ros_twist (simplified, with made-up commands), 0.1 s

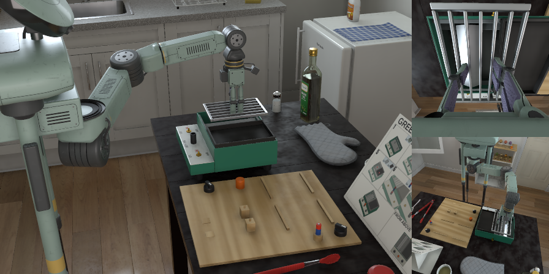R 764 308 169, 0 -1 -100, -12 -99 1, 48. Base. Camera 150 -1312 939, 27 85 -45, 95 -31 -4

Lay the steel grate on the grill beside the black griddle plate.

twist: {linear: {x: -0.013, y: 0.076, z: -0.045}, angular: {x: 0.00, y: 0.00, z: 0.00}}
gripper: {position: 0.039}
cmd_vel: {linear: {x: 0.000, y: 0.000}, angular: {z: 0.00}}
